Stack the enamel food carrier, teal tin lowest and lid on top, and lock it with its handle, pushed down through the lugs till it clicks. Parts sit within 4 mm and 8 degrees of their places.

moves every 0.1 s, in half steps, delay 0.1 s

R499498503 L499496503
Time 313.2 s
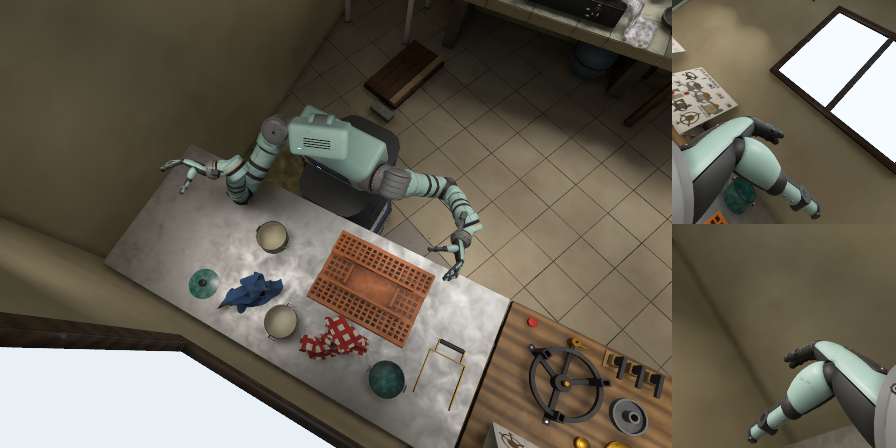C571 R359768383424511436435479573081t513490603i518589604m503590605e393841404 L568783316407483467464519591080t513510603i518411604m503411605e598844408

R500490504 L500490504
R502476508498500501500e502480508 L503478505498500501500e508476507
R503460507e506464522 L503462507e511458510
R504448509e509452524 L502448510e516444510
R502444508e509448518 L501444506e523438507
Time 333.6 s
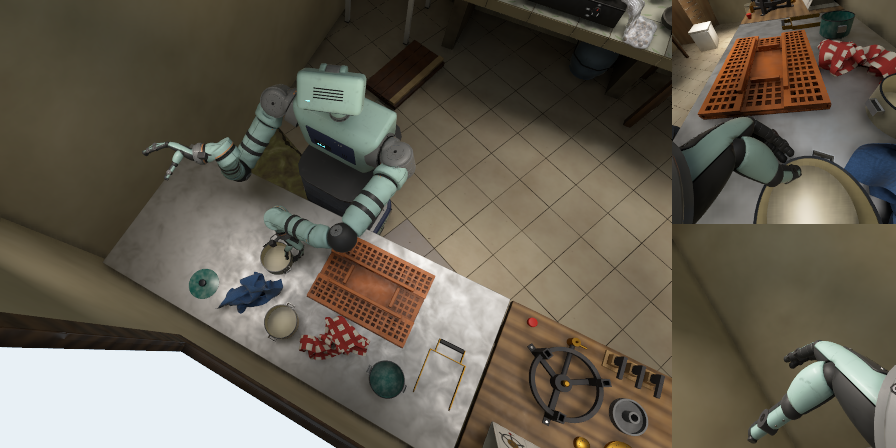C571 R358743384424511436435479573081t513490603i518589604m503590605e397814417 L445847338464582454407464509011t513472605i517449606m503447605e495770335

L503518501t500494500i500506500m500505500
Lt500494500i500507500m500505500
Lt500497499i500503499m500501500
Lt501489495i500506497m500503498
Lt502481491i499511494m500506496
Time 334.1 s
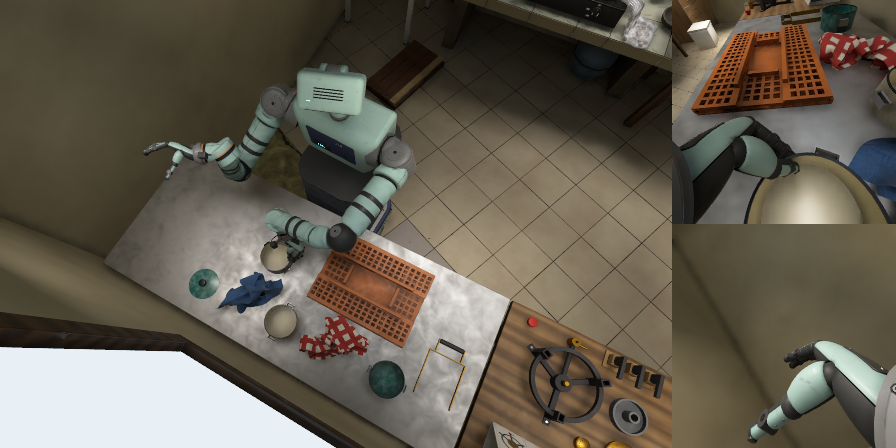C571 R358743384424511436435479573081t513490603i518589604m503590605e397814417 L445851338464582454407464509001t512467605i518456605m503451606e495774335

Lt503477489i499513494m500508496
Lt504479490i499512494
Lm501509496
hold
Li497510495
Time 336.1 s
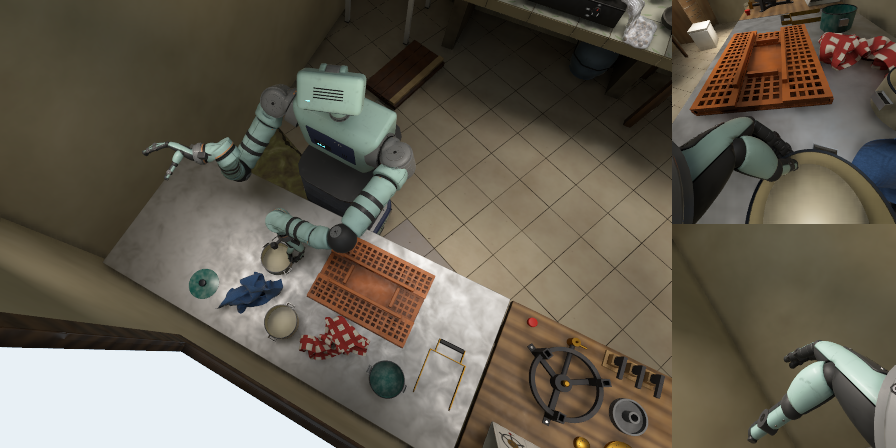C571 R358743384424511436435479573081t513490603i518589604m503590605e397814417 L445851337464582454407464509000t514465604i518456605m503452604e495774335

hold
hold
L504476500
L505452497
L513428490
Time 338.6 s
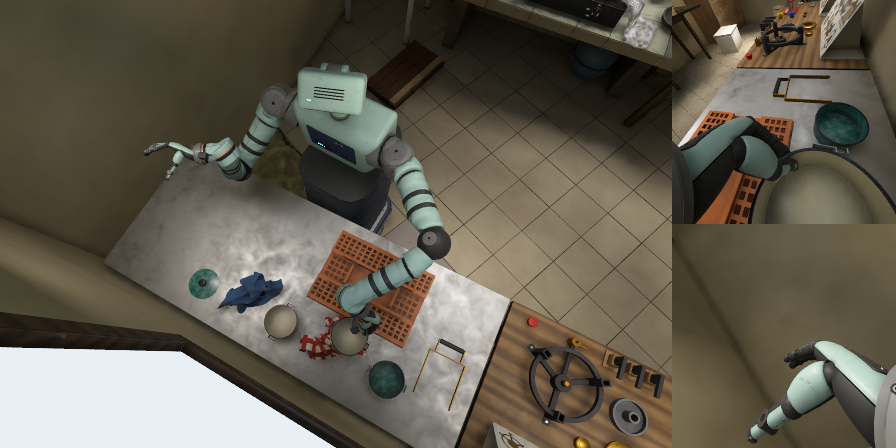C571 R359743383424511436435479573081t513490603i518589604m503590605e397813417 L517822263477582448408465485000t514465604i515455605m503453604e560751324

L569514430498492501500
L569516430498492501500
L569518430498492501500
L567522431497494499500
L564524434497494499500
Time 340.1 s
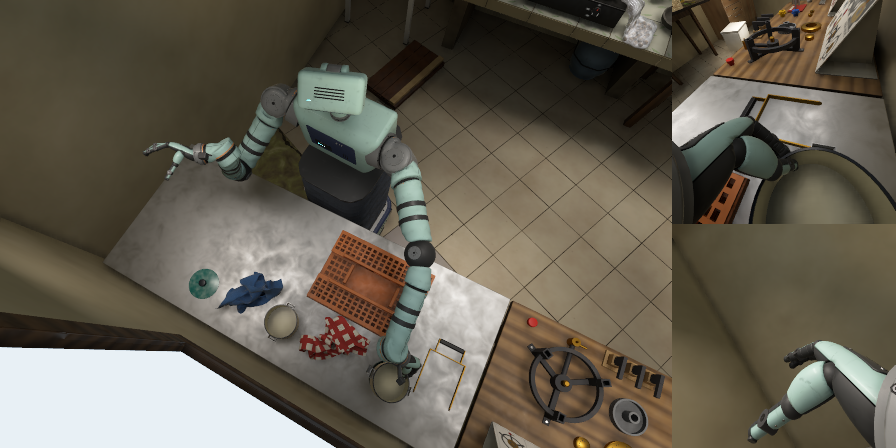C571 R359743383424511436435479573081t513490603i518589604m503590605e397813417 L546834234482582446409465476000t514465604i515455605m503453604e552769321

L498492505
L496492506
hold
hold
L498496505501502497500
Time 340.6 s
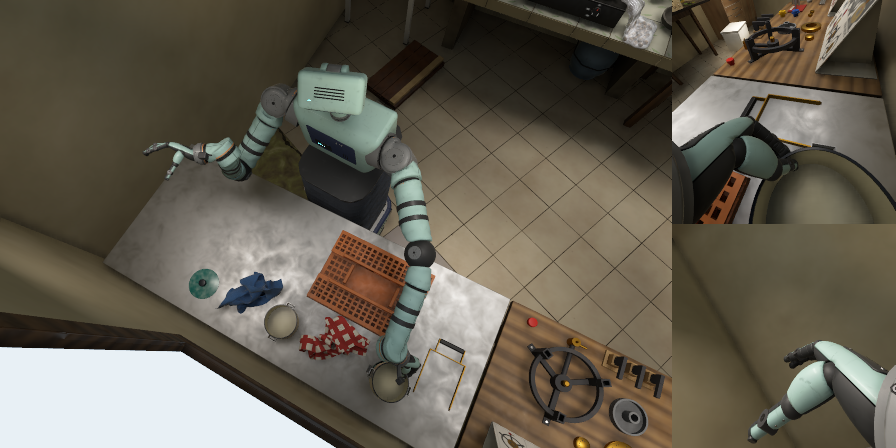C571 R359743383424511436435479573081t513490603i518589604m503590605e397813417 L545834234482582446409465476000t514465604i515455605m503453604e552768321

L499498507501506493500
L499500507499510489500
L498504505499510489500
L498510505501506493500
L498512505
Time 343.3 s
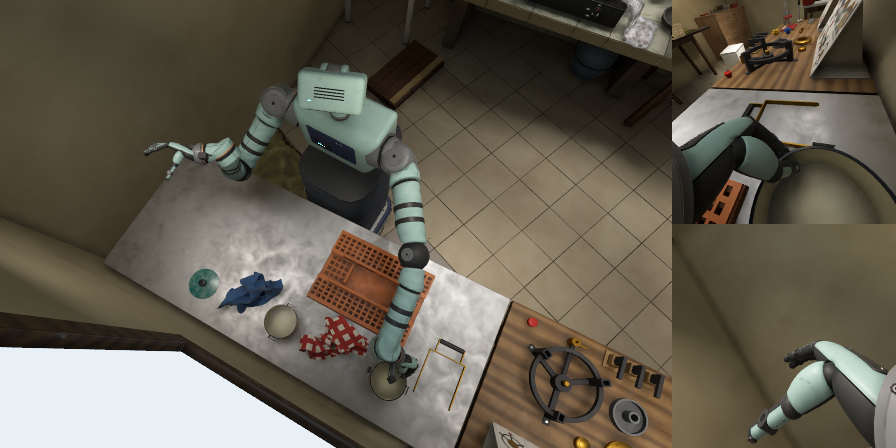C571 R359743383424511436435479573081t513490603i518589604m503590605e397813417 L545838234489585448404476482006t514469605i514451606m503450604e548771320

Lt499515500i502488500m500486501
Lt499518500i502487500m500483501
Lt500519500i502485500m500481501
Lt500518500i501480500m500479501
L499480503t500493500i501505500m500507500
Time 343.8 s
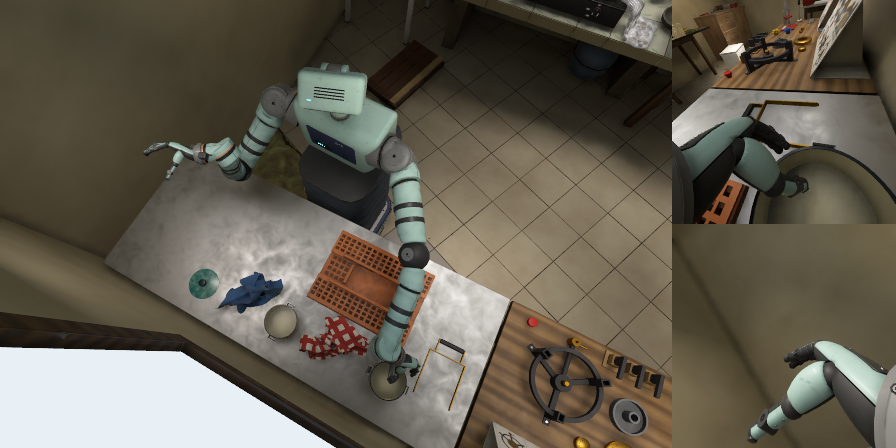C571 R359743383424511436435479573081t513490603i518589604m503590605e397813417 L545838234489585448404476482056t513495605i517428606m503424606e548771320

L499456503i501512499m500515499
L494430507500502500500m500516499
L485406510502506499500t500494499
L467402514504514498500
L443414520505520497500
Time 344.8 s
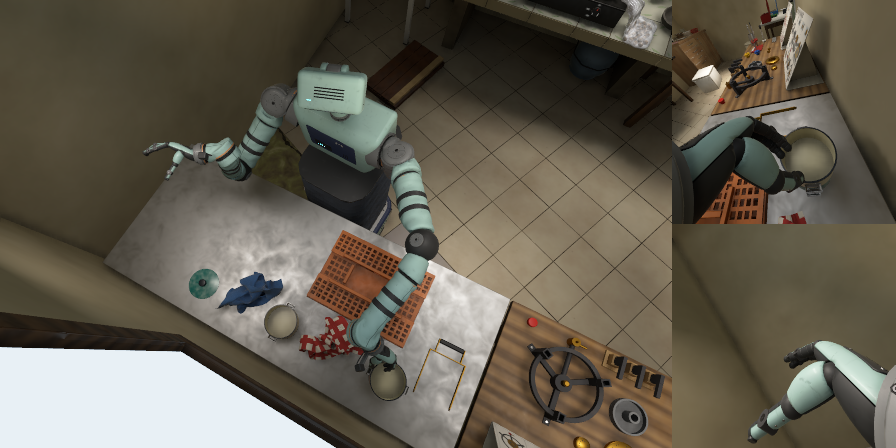C571 R358743383424511436435479573081t513490603i518589604m503590605e397813417 L519809242476589461403479513029t513481604i518440605m503439605e550750322

L400506532506538504500
L403512533506538504500
L403518533504538505500
L403524533503538505500
L404526532503538505500
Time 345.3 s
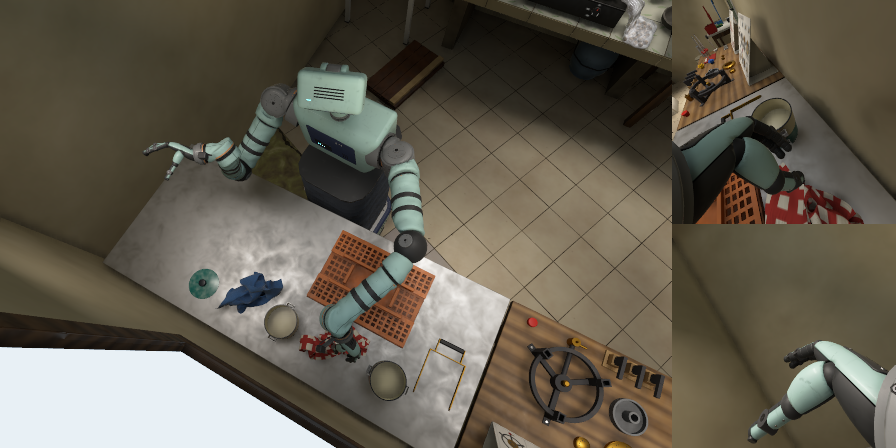C571 R358743383424511436435479573081t513490603i518589604m503590605e398813417 L491813251462590478414475545029t513481604i518440605m503439605e542750321

L406530531503536507500
L408534530502536510500
L408536530501536511500
L410538529499534512500
L412544529499532512500
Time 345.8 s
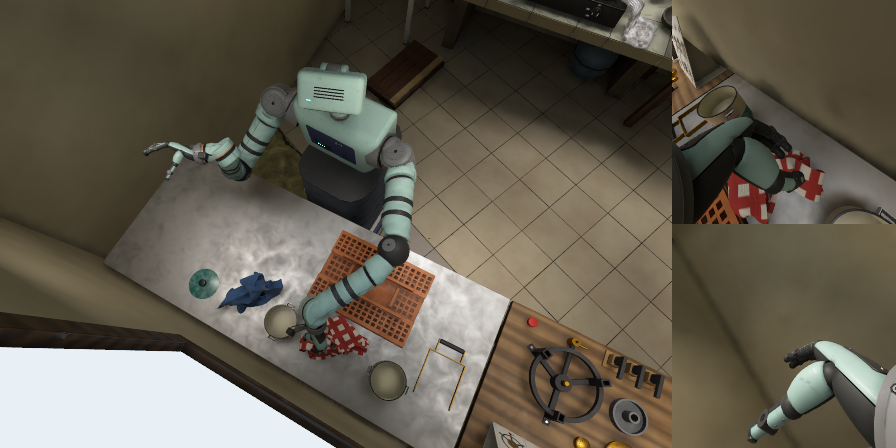C571 R358743383424511436435479573081t513490603i518589604m503590605e398813417 L464823259451587495437468571029t513481604i518440605m503439605e531758321

L414548528499532512500
L428546525499528512500
L447542519498520510500
L470530512498512505500
L492510506
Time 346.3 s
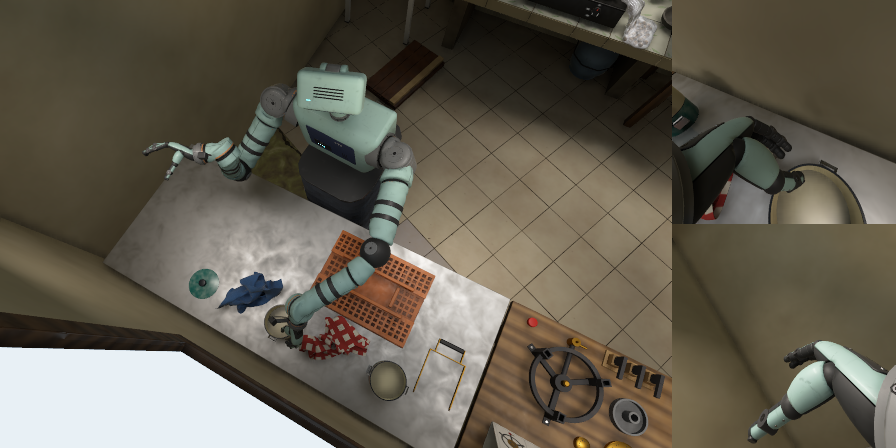C571 R358743383424511436435479573081t513490603i518589604m503590605e398813417 L444836266444582508460464584029t513481604i518440605m503439605e520770323

L501500502499500503500
L503496501
hold
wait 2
L502496504
L502500504t500498500i500502500m500503500
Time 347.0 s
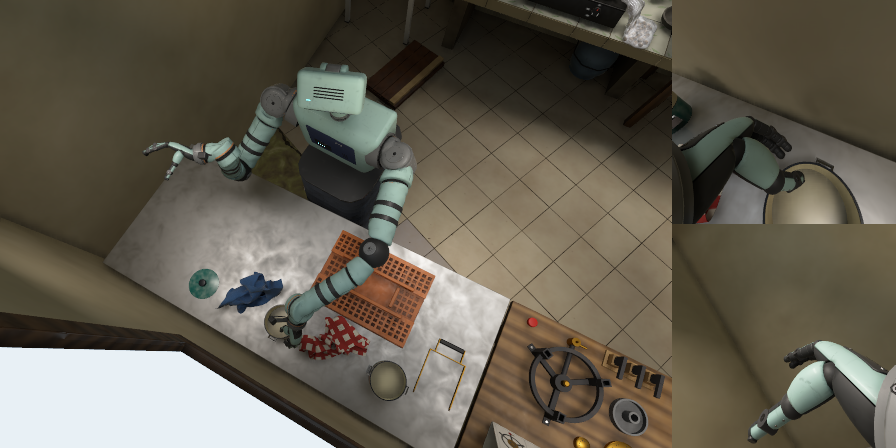C571 R358743383424511436435479573081t513490603i518589604m503590605e397813417 L443836266443582508461464585029t513481604i518440605m503439605e519772323

L504516503t500496500i500505500m500505500
L503536501m500505500
L503544501t500496500i500505500m500505500
L502544504t500496500i500505500m500505500
L502538504498502501500i500505500m500505500
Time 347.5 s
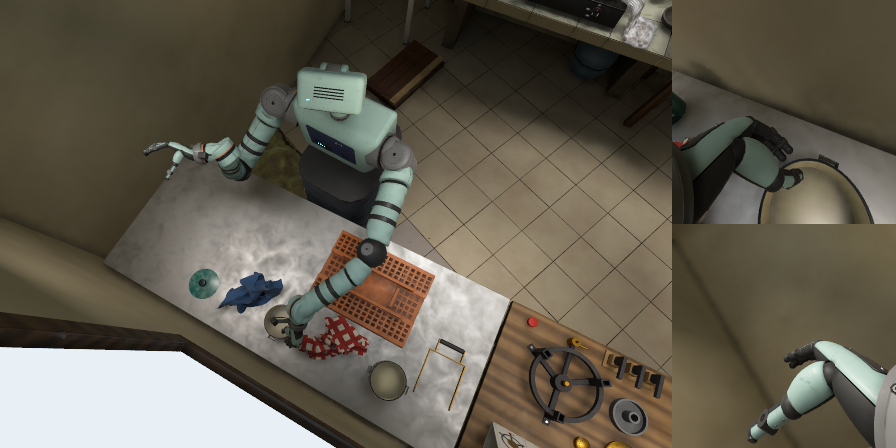C571 R358743383424511436435479573081t513490603i518589604m503590605e397813417 L444844266443582508461464585020t513478604i518445605m503445605e517776324

L502530504t500496500i500505500m500505500
L504516503t500496500i500505500m500506500
Lt500496500i500505500m500506500
Lt500496500i500505500m500501500
Lt500496500i500506500
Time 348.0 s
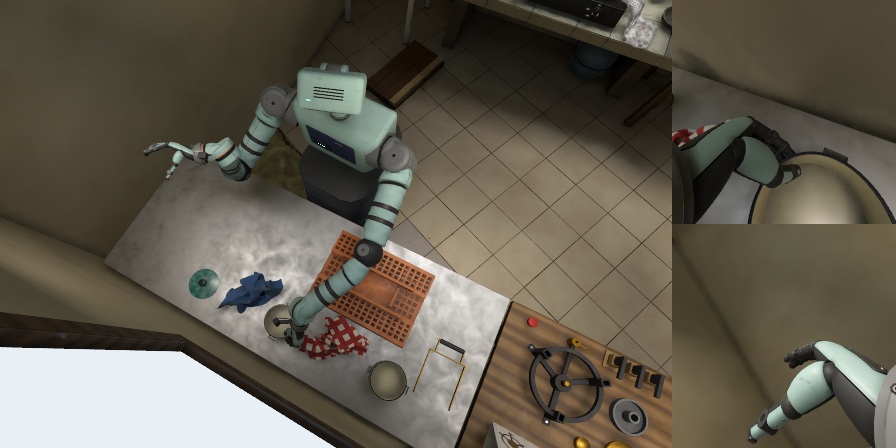C571 R358743383424511436435479573081t513490603i518589604m503590605e398813417 L444851265443582508462464585007t513472604i518452605m503453606e515781326

Lt500496500
Lt500499499i500502499m500502499
Lt501491497i499506497m500505498
Lt502483493i499511494m501507497
Lt502478490i499513493m501507497
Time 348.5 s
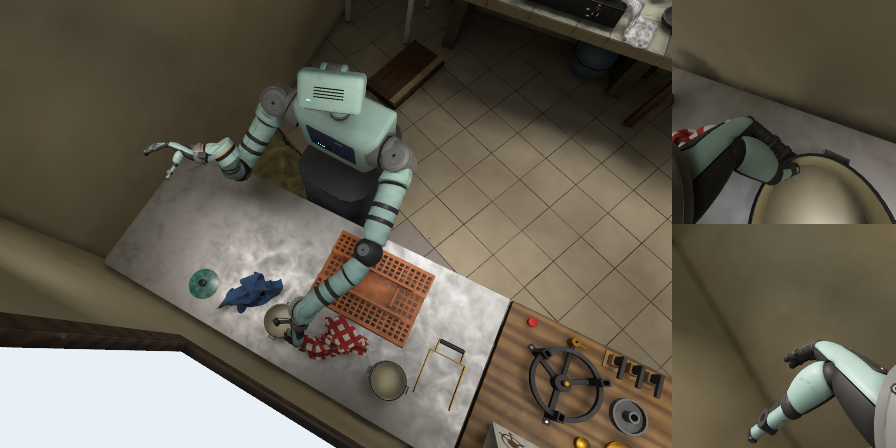C571 R358743383424511436435479573081t513490603i518589604m503590605e397813417 L444851265443582508462464585001t513470604i518458605m503454605e515781326

Li498512493
Lt503478491i499512494m500507497
Lt504479491
Lm500508496
hold
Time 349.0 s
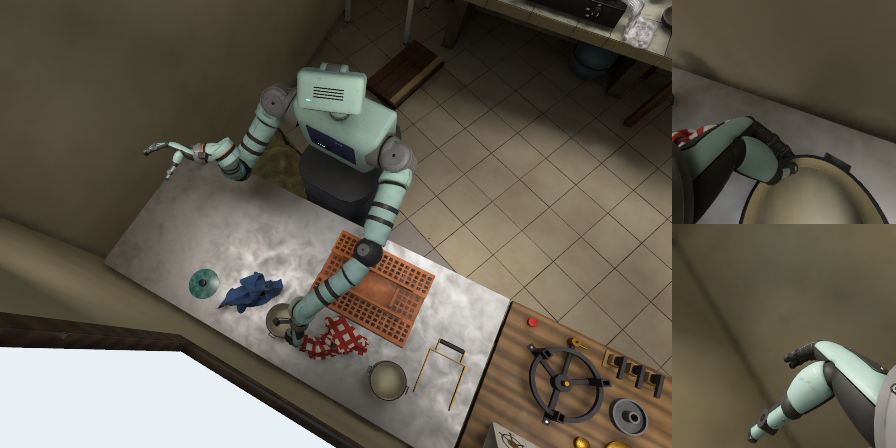C571 R358743384424511436435479573081t513490603i518589604m503590605e397813417 L444851265443582508462465585000t512467604i516458605m504455605e515781326

L504496503
L505496502
hold
hold
hold
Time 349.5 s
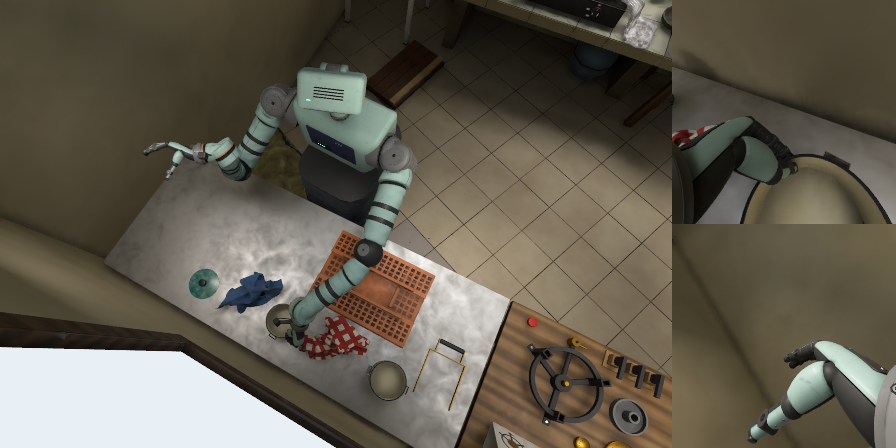C571 R358743383424511436435479573081t513490603i518589604m503590605e397813417 L444851265443582508462465585000t512467604i515458605m503455605e515781326

Lt506480491
hold
Lt507480491
hold
hold
hold
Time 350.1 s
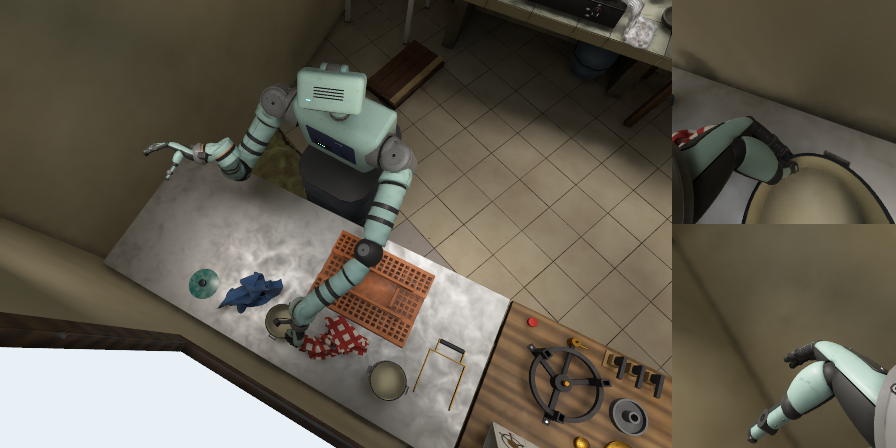C571 R358743383424511436435479573081t513490603i518589604m503590605e397813417 L444851265443582508462465585000t513468604i515458605m503455605e515782326

hold
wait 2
L505476502500498500500
L512452501500496500500
L531434494500488500500
L554426488503480501500
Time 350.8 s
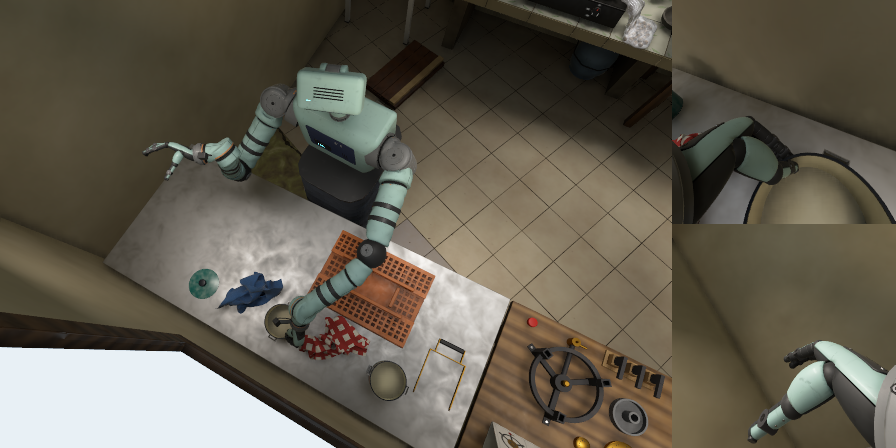C571 R358743383424511436435479573081t513490603i518589604m503590605e398813417 L445845265443582506459465584000t513468604i515458605m503455605e518778324

L576432482503472501500
L585440479502466499500
L591448477502464499500
L593456476500462500500
L594460478500460500500
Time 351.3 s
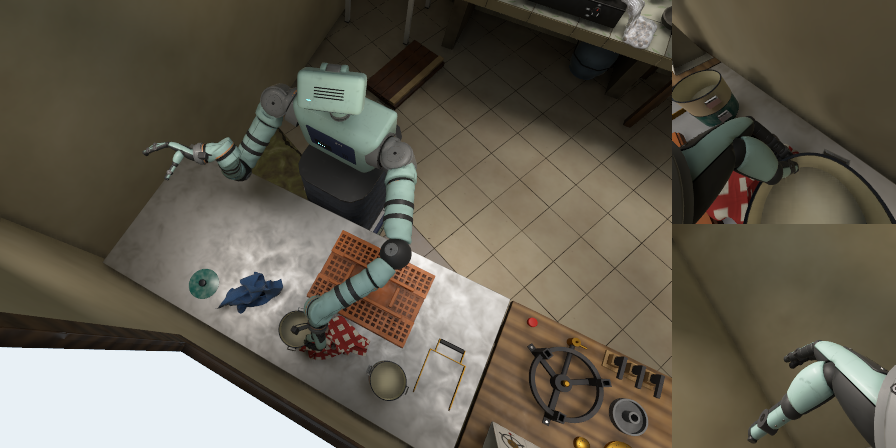C571 R358743383424511436435479573081t513490603i518589604m503590605e397813417 L469828257443581487434465566000t513468604i515458605m503456605e537762320

L596462479502460499500
L596464479502458499500
L596468479502456499500
L596470479502456499500
L596472479500456500500
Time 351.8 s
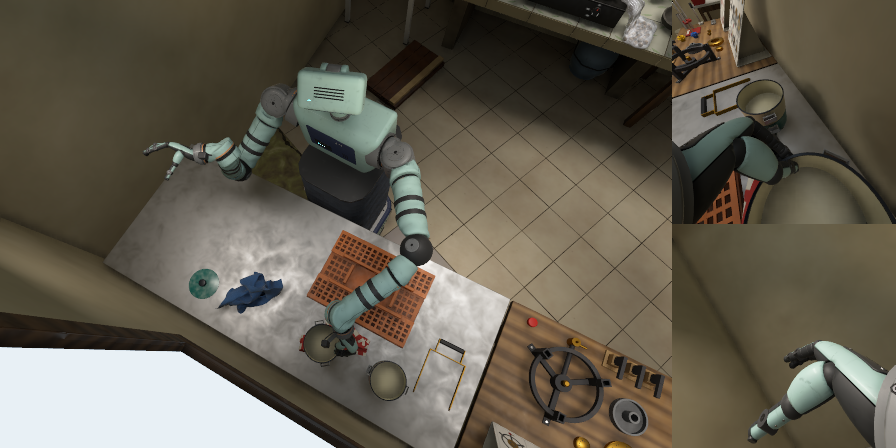C571 R358743383424511436435479573081t513490603i518589604m503590605e397813417 L493821251452582469415464538000t513468604i515458605m503456605e547756321

L597474481500454500500
L595476481502454499500
L591480481502454499500
L588482480499454498500
L584486482499456498500
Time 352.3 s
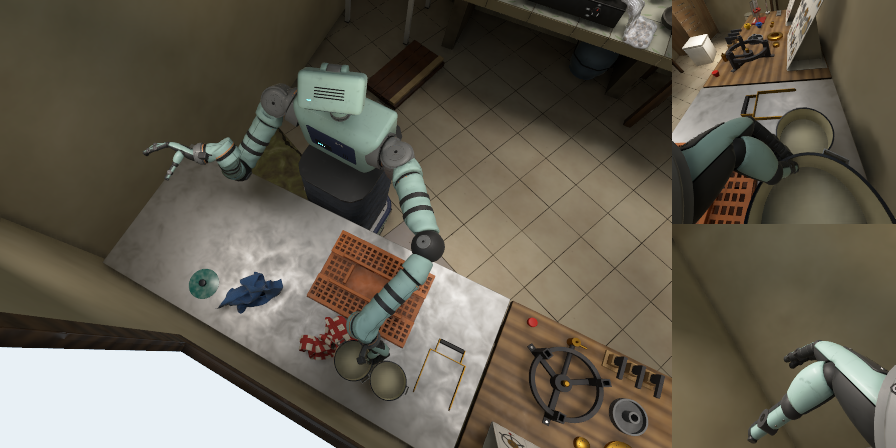C571 R359743383424511436435479573081t513490603i518589604m503590605e397813417 L520815244469582452407464499000t513468604i515458605m503456605e555753322

L583490483500456500500
L582498481500454500500
L576506482500456500500
L556518487500466500500
L536524492497478499500
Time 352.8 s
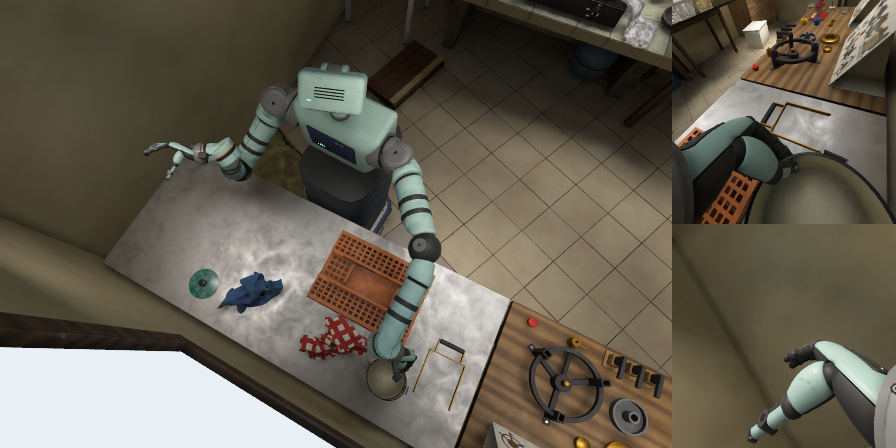C571 R359743383424511436435479573081t513490603i518589604m503590605e397813417 L542816238491582444415465461000t513468604i515458605m503456605e553756321

L517514499497490499500
hold
hold
hold
hold
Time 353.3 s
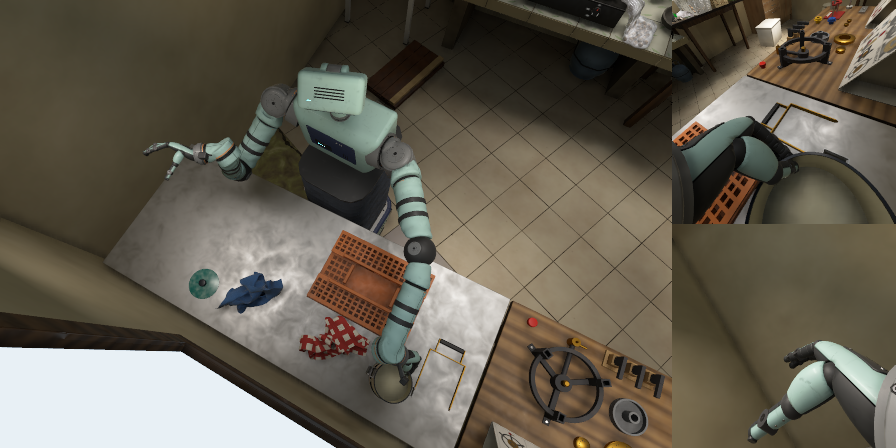C571 R359743383424511436435479573081t513490603i518589604m503590605e398813417 L546820237496582443418465455000t513468604i515458605m503456605e550760321

hold
hold
hold
L498494505
L495494504
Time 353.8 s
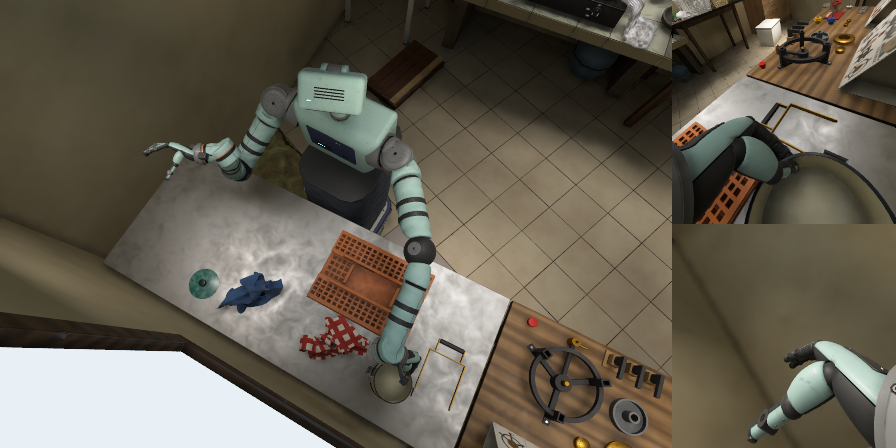C571 R359743383424511436435479573081t513490603i518589604m503590605e397813417 L546820237496582443417465456000t513468604i515458605m503456605e550760321

hold
L500494504
hold
L500496504
L497502504498504496500
L495510503498506492500
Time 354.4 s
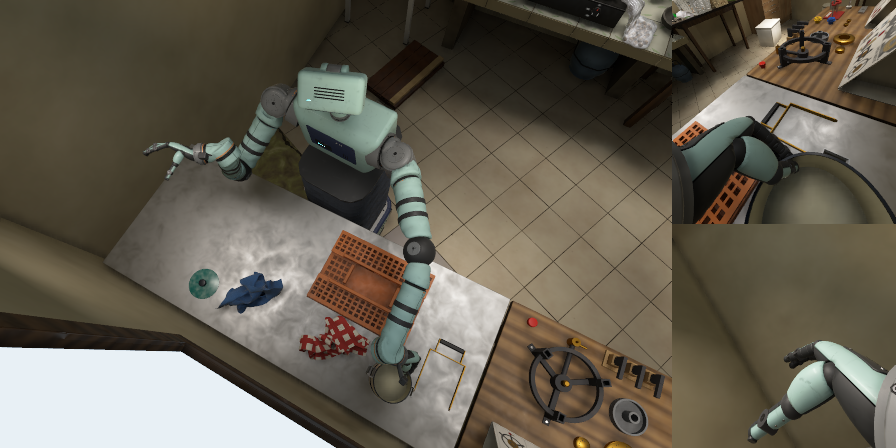C571 R359743383424511436435479573081t513490603i518589604m503590605e397813417 L545820237496582443417465456000t513468604i515458605m503456605e550760320

L495516503500504491500
L499516503500502496500
L500508504499502498500
hold
hold
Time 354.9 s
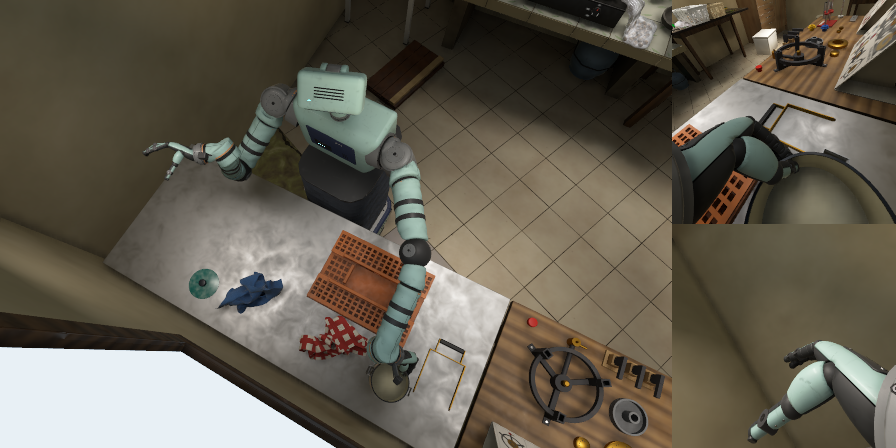C571 R358743383424511436435479573081t513490603i518589604m503590605e397813417 L545824237499582443414470459000t513468604i515458605m503456604e548763320

L500498504
hold
hold
L499494503
L499492503500500500500
L501494502501502497500
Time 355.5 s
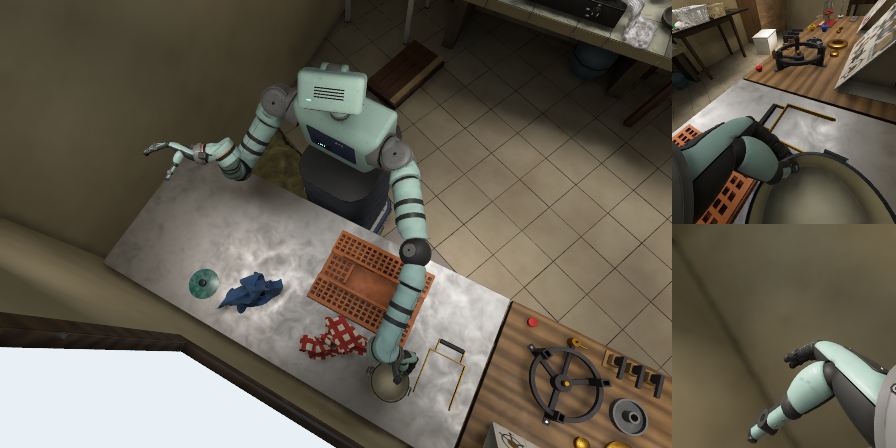C571 R358743383424511436435479573081t513490603i518589604m503590605e397813417 L545824237499582443414470459000t513468604i515458605m503456604e548763320

hold
L500498504499500498500
L500500504
L500500504500500500500
hold
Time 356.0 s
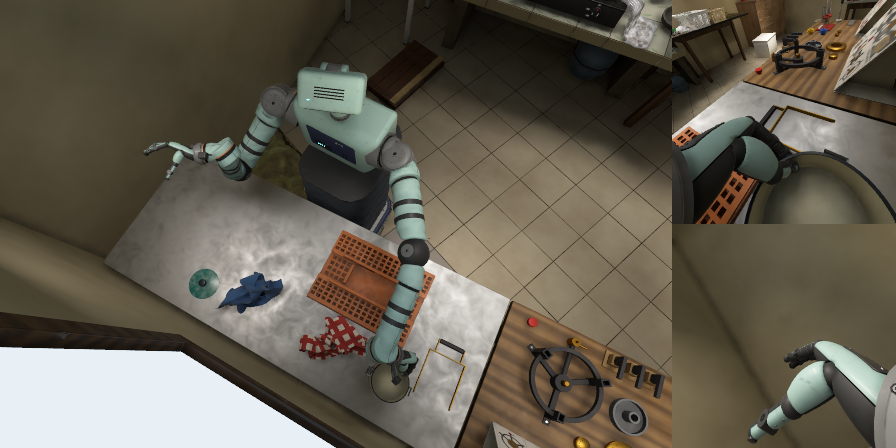C571 R358743384424511436435479573081t513490603i518589604m503590605e397813417 L545824237500582443413472459000t513468604i516458605m503456604e547764320

hold
L499500503t502489496i500507497m500503498
Lt499500500i500501500m500501500
Lt500501500i500499500m500499500
Lt500501500i500498500m500498500
Lt501501500i500496501m500497500
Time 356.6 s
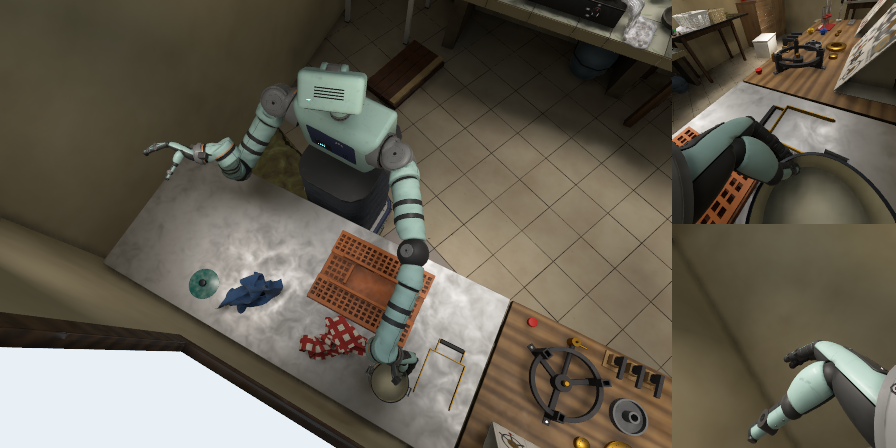C571 R358743383424511436435479573081t513490603i518589604m503590605e397813417 L545824237500583444413472459001t513470604i515457605m503456604e546764320

Lt500502499i500496500m500497500
Lt500508500i500490500m500492500
Lt500513500i501482501m500490500
Lt500517500i502482500m500482501
Lt500518500i502482500m500480501
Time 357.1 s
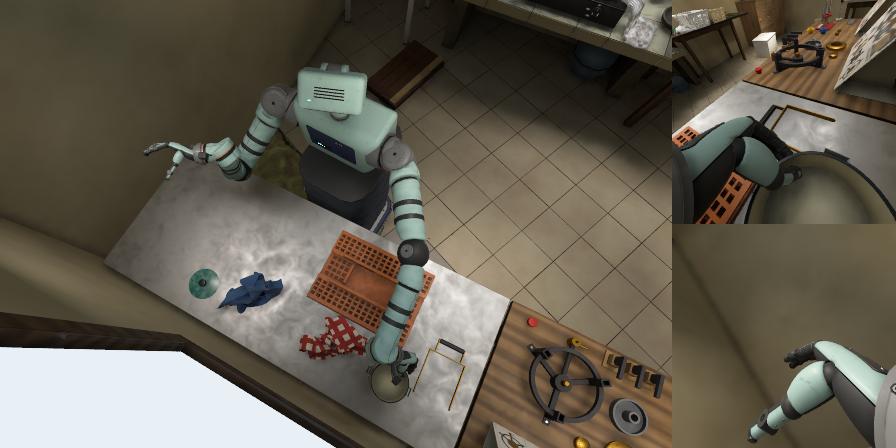C571 R359743383424511436435479573081t513490603i518589604m503590605e397813417 L545825237500583444413472459018t513477604i515446606m503448604e546764320

Lt500516500i501483499m500479500
R499498503t500501501i500499501m500498500 L500494504t500519500i501482500m500485501
R496512486505498496500t500507501i500493501m500493500 L500478504t500516499i501483499m500482500
R493530466510494493500t500511501i500488501m500488500 L498456505t500511499
R490548447515490490500t500514501i500490500m500488500 L490438511t500506499i500494499m500491499
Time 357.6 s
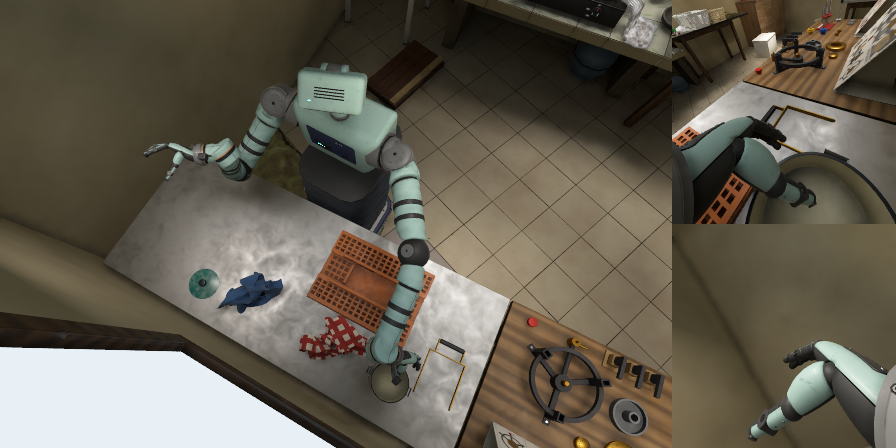C571 R358744382425513436434479573081t513492604i518585605m503587605e398814417 L545823237500583443413472459074t513505605i517416605m503419606e547763320

R489562434520488486500t500512500i500494499m500488500 L477430522
R487570431522486485500t500504500i500494499m500495500e510514502 L455444537
R487572431522486485500t500504500i500497500m500496500e504510505 L439468549
R488572433522486485500t500502500i500497500m500498500e505508502 L434500551
R491572434522484485500t500508500i500498500m500497500e506504499 L436528548
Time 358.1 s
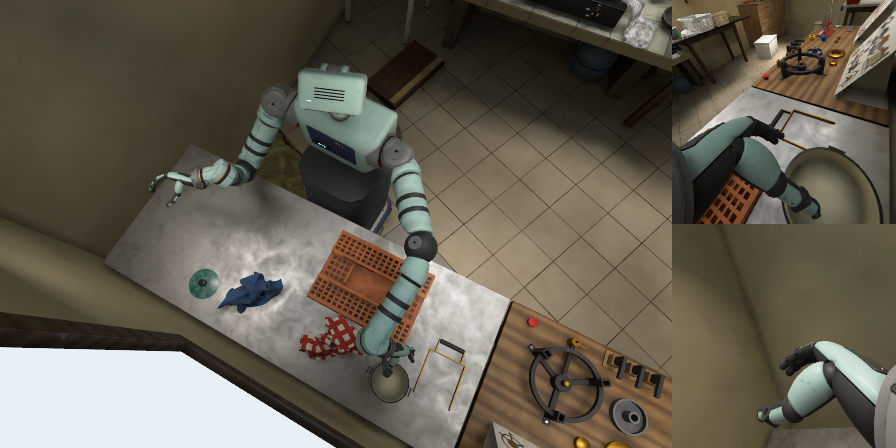C571 R355764361436535432424474559053t513507605i518572606m503572605e402818418 L534810245500582443413472459080t513511603i518412605m503410605e549751322

R493576435523482483500t500500499i500500499m500499500e506502499 L455542535
R495578434523482483500t500499500i500499500e503498496 L478540519
R497578437524482484500e498498496 L492524511
R497578442522480485500e497496495
R498580444521480483500e497492495
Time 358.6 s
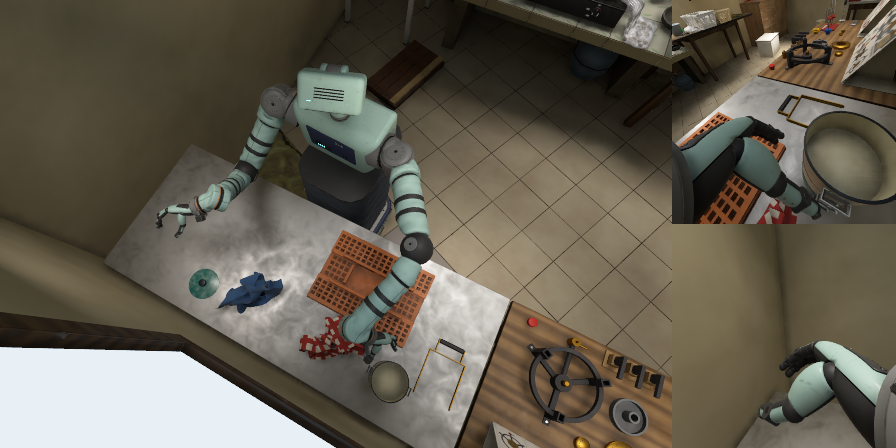C571 R354785344451557434413475543050t513508604i518571605m504571605e403818417 L525819251500582443413472459080t513511603i518412605m503410605e547754321

R498582445522480481500e496488491
R499586447522478481500e493486490
R500588449520478482500e493486490 L501498502
R503588454520478482500e492482488
R506590457520478482500
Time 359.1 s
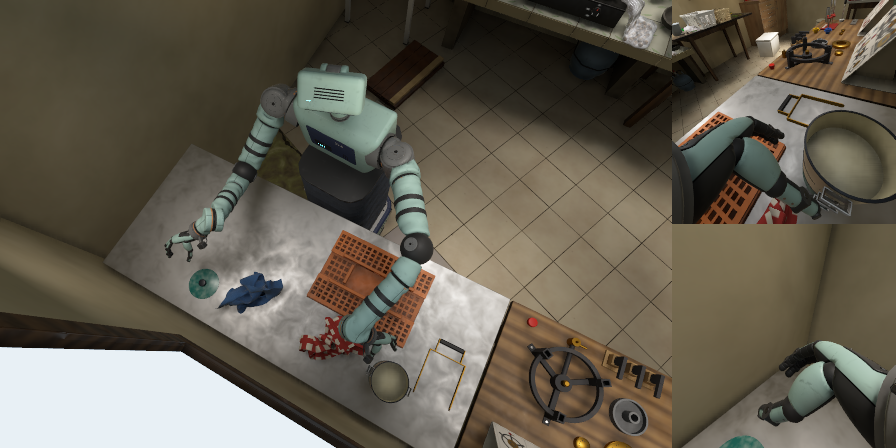C571 R354810329474576440404484521050t513508605i518570606m504571605e402816415 L525819251500582443413472459080t513511603i518412605m503410605e547754321

R506590462520478482500
R508590465518478482500
R508578474513482485500
R506560484508488489500
R502534495504492494500
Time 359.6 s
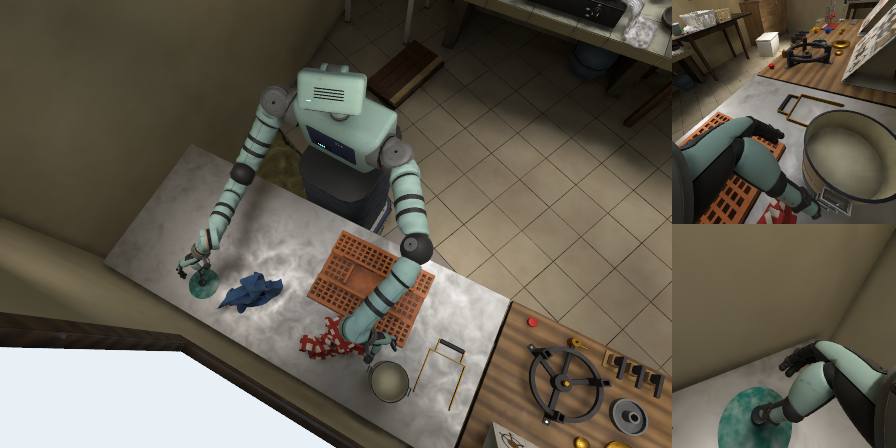C571 R357836318498588453400497500050t513508605i518570606m504571605e402811411 L525819250500583444413472459080t513511603i518412605m503410605e547754321

R500508500501496497500
hold
hold
R502496504
hold
hold
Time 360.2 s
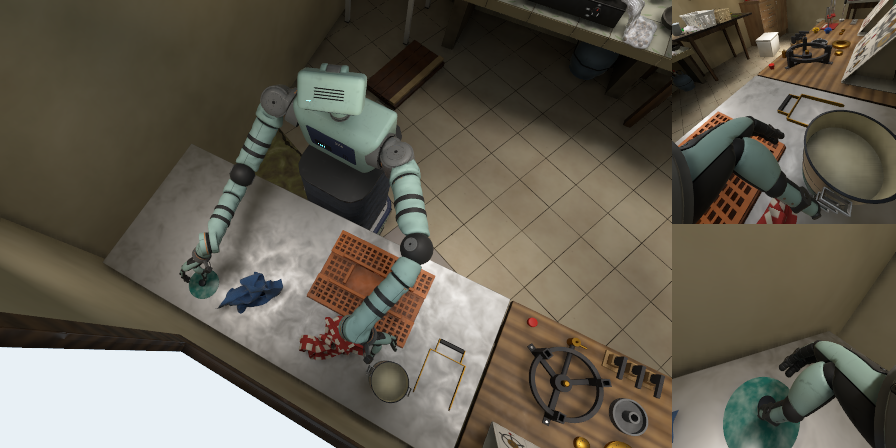C571 R357841317502589455400500497050t513508605i518570606m504571605e402810410 L525819250500583444413472459080t513511603i518412605m503410605e547754321

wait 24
R502514504t500504500i500497500m500496500
R502532504t500505500i500496500m500495500
R500542504i500496500m500495500
R500546504t500504500i500495500m500495500
R500540504t500504500i500495500m500495500
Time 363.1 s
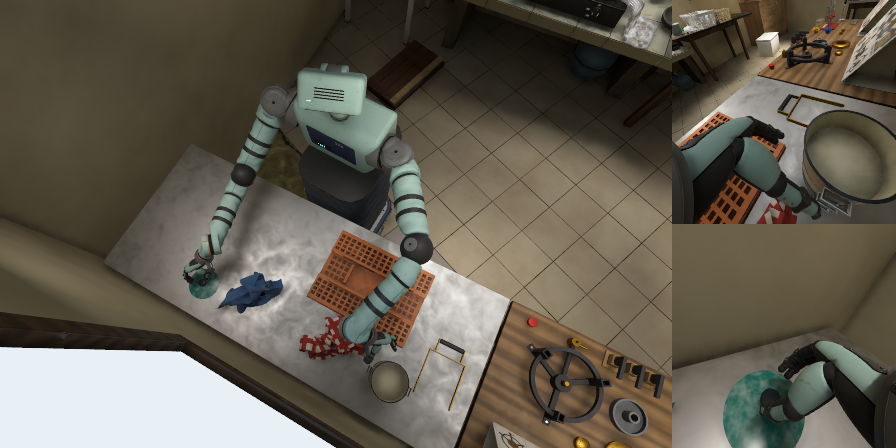C571 R358847317502589455400500497042t513512605i518567606m504566605e403811410 L525819250500583444413472459080t513511603i518412605m503410605e547754321

R500528504t500504500i500494500m500495500
R502514504t500504500i500494500m500495500
Rt500504500i500494500m500495500
R502500504500502500500t500505500i500494500m500495500
Rt500505500i500494500m500495500
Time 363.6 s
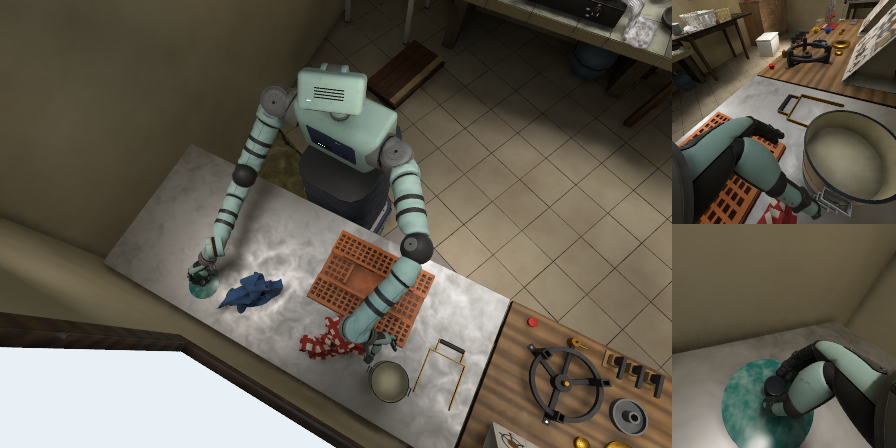C571 R358854317501589454400500497029t513517605i517558606m504559605e404812410 L525819251500582443413472459080t513511603i518412605m503410605e547754321

Rt500505500i500494500m500495500
Rt500500499i500499499m500495500
Rm500495500
Rm500495500
Rt500508499i500494499m499500500
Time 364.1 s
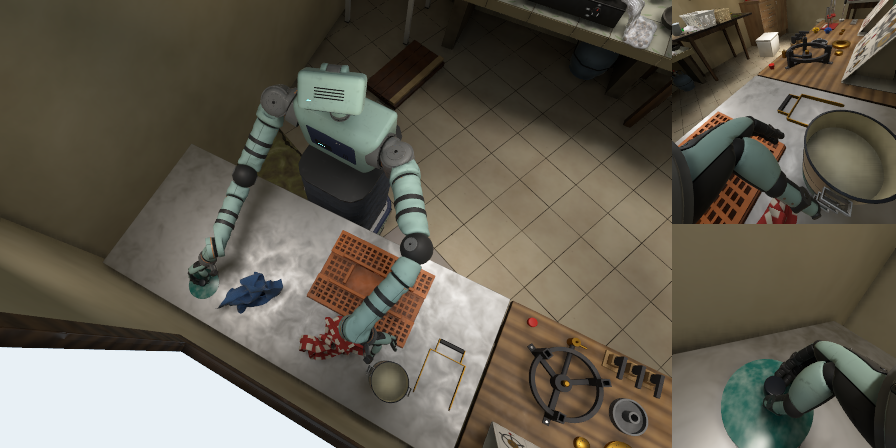C571 R357854317501589454400500498023t513518604i518555605m504553605e404812410 L525819251500583444413472459080t513511603i518412605m503410605e547754321

Rt501515497i500490498m500499499
Rt502520495i500488496m500497498
Ri499488496
Rt501517496
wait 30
Rt502517496i500487496m500497499
hold
hold
hold
hold
hold
hold
hold
hold
hold
hold
hold
hold
hold
hold
hold
hold
hold
hold
Ri498486495
hold
hold
hold
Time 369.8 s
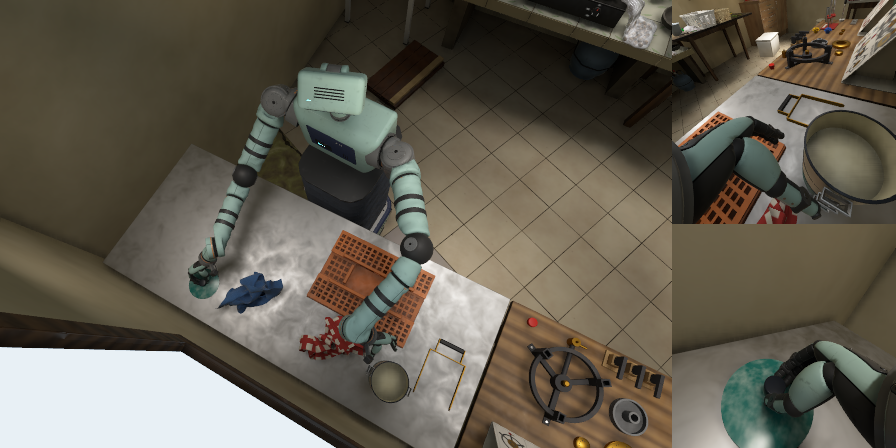C571 R358854317501589454400500498020t513520605i517554605m504552605e404812410 L525819251500583444413472459080t513511603i518412605m503410605e547754321

R498482510e489498505 L499490525
R492462520 L495484546
R478450542500504500500t501512497i500489497m500499500 L495480560
R466446565500508500500 L495478569
R460446579500510500500t502513497i500488496m500498500 L497478572
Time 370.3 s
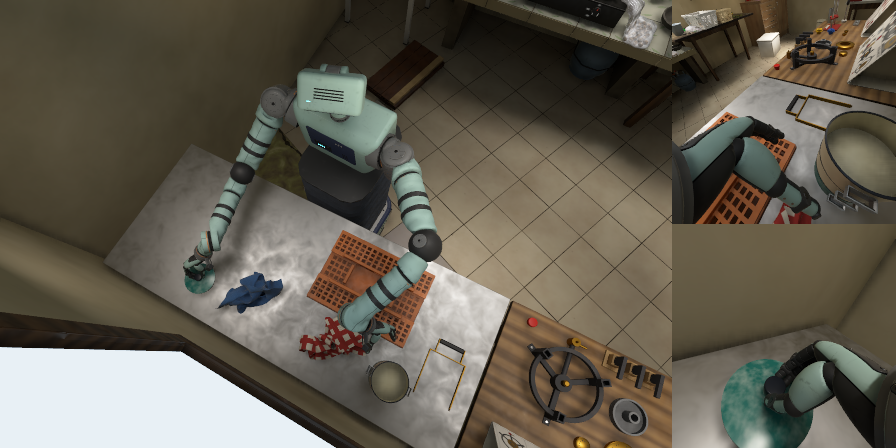C571 R354847323500589455400500500021t512520605i517554606m503553605e401814414 L524816260500582443413472460080t513511603i518412605m503410605e553750322

R457450582500510500500t502515496i500487495m500497499 L496480571
R456452580500508500500t502517496i500486495 L495480569
R454454581500508500500e475508545 L495480569e520490508
R455456583500510500500e476504542 L496480571
R455456583500510500500e479502539 L496480571
